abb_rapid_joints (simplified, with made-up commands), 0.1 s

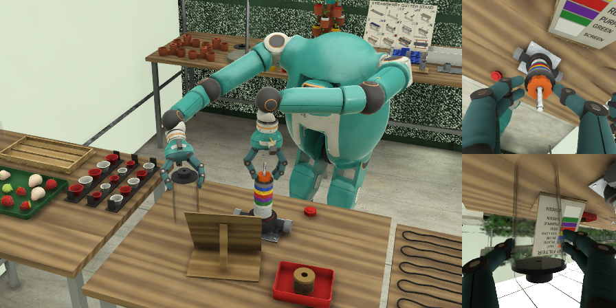R joints 70 37 -38 55 96 -45 -135, 729 -104 160, 54 68 -50, -79 61 -1, 72, tips 0 -46 146, 12 44 147, -12 43 147. L joints 101 34 -73 58 -86 93 0, 589 88 201, 0 0 -100, 70 -71 0, 46, tips 0 32 145, 12 -31 147, -12 -31 147. Torso joints 473. Base. Camera 1661 782 975, -69 -53 -49, -61 79 1
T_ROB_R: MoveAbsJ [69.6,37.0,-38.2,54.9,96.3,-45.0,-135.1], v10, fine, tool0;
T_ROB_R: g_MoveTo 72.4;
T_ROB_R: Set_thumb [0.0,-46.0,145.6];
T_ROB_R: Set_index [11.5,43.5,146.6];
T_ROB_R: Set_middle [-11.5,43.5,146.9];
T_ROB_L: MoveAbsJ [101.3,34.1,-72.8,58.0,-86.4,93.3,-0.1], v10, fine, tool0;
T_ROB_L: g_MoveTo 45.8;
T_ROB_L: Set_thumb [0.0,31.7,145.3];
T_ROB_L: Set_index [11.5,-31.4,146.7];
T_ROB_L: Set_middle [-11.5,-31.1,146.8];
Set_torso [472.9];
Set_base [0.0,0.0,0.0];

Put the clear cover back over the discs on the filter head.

T_ROB_R: MoveAbsJ [72.5,39.4,-38.4,58.4,94.7,-47.3,-129.0], v300, fine, tool0;
T_ROB_R: g_MoveTo 57.4;
T_ROB_R: Set_thumb [0.0,-19.5,141.5];
T_ROB_R: Set_index [11.5,22.7,143.6];
T_ROB_R: Set_middle [-11.5,23.0,144.0];
T_ROB_L: MoveAbsJ [101.4,34.1,-73.3,57.9,-86.1,92.9,28.8], v20, fine, tool0;
T_ROB_L: g_MoveTo 46.3;
T_ROB_L: Set_thumb [0.0,31.9,145.3];
T_ROB_L: Set_index [11.5,-31.5,146.6];
T_ROB_L: Set_middle [-11.5,-31.4,146.7];
Set_base [-0.1,0.0,0.0];
